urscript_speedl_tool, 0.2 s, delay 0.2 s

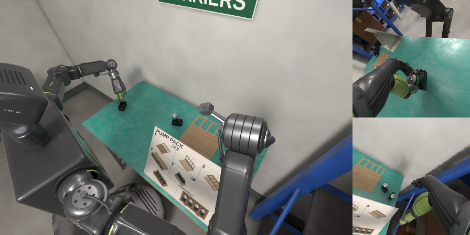R 174 438 247, 0 100 0, 74 0 68, 96, tips 15 -12 123, 21 106 124, 4 106 125, -13 107 122, -28 104 102. L -421 753 832, 0 100 -1, -39 1 92, 25, tips 17 -26 124, 24 -67 125, 7 -66 125, -10 -43 56, -22 -42 51. Base. Camera 1675, -4 76 65, 100 5 0

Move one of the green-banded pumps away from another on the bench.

speedl(in_tool([0.000, 0.000, 0.000, 0.00, 0.00, 0.00]), a=5) # right
rq_move(0) # right
set_thumb([0.000, 0.000, 0.000]) # right
set_index([0.000, 0.000, 0.000]) # right
set_middle([0.000, 0.000, 0.000]) # right
set_ring([0.000, 0.000, 0.000]) # right
set_little([0.000, 0.000, 0.000]) # right
speedl(in_tool([-0.001, 0.000, 0.065, 0.00, 0.00, 0.00]), a=5) # left
rq_move(226) # left
set_thumb([0.000, 0.014, 0.004]) # left
set_index([0.000, -0.007, 0.003]) # left
set_middle([-0.001, -0.007, 0.003]) # left
set_ring([0.000, 0.000, 0.000]) # left
set_little([0.000, 0.000, 0.000]) # left
set_base([0.000, 0.000, 0.00])
